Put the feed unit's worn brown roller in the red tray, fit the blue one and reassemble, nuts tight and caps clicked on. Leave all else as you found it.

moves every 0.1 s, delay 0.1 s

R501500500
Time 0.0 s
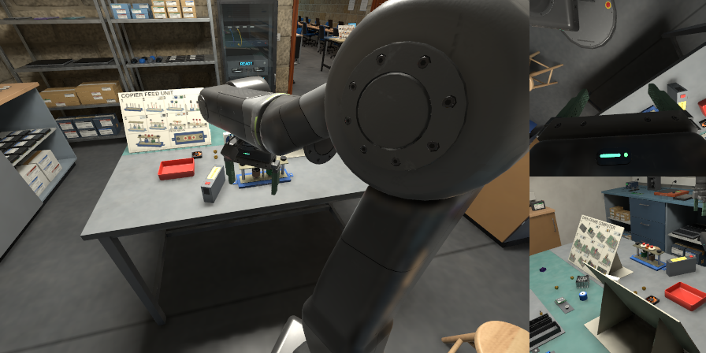C537 R492597365500600500407500536110e526511283

B503502500
B511506500
B522512500
B533518500
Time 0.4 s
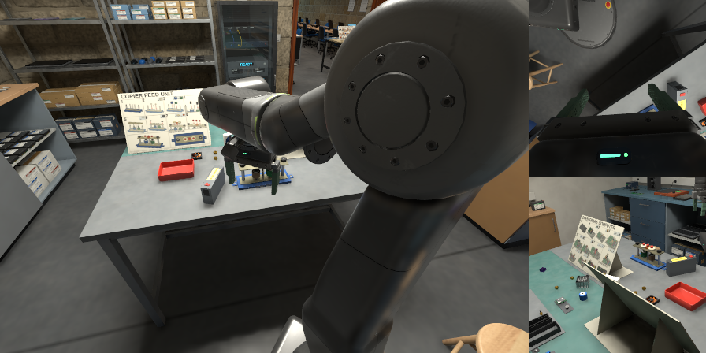C537 R492597365500600500407500536110e526511283

B542523499
R500500501 B549527499
B553529499
B555530500
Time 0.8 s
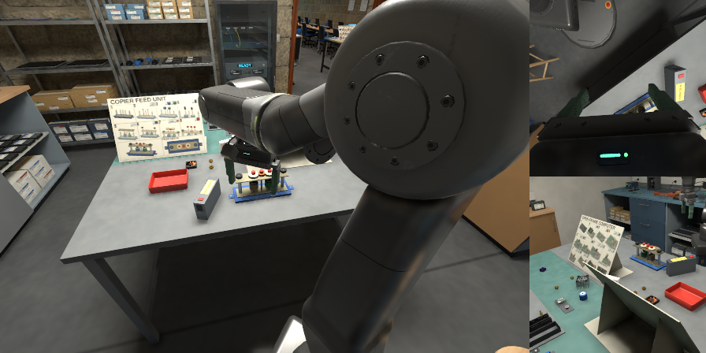C537 R492597365500600500407500536110e526511280

B555530500
B552529499
B547526499
B541522500
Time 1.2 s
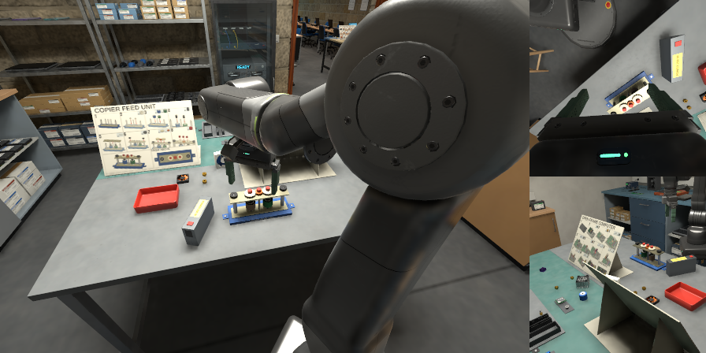C537 R492598365500600500407500536110e526511280

B532517500
B521512500
B510506500
hold
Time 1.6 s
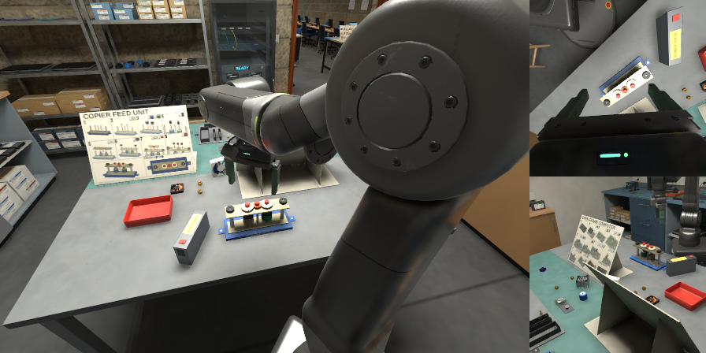C537 R492598364500600500407500536110e526511281

R501499498
hold
hold
hold
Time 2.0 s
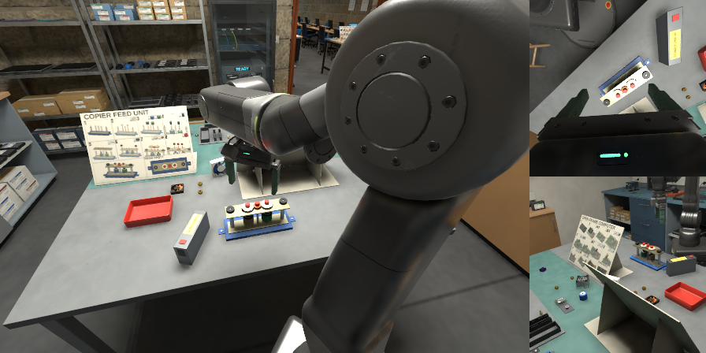C537 R492597365500600500407500536110e526511283

hold
R498506508500513500460
R495513517500528500460
R493518522500540500460
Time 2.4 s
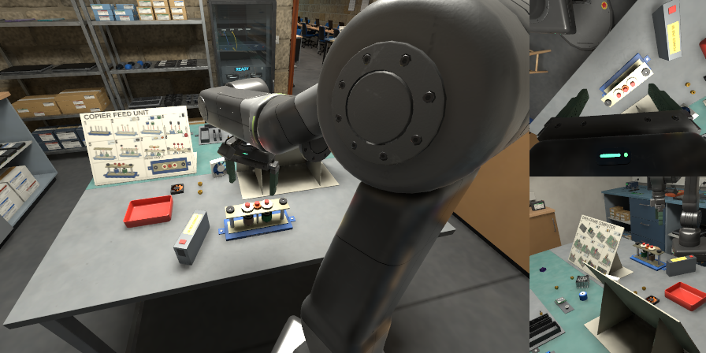C537 R491599367500600500413500549110e525511285

R493520522500546500500
R493524520501547500460
R494527518501542500460
R496526512501525501460
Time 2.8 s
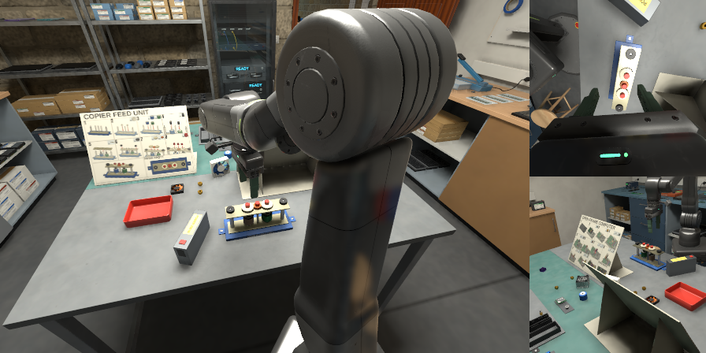C537 R488609376501600500462501593070e518514296

R498522507501509501464
R500513502
R501506500
hold
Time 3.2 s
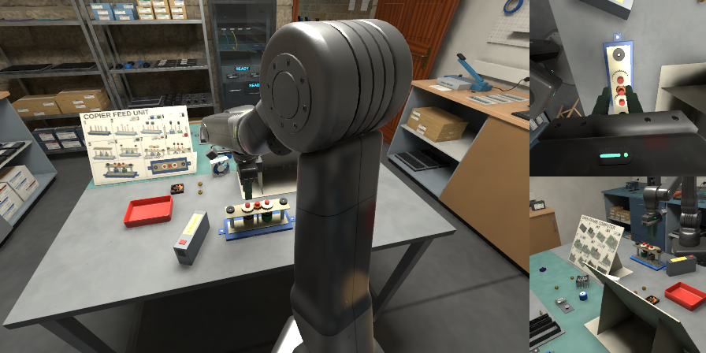C537 R487618379500600500477500597028e515516302

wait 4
R501499499
hold
hold
R500511502
R499523504499501500500
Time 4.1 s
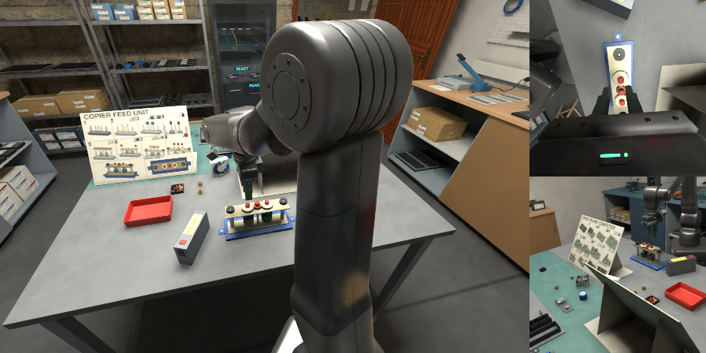C537 R487618379500600500476500597028e515515302

R499528503
R500525502500501500500
R501516500
R501507500
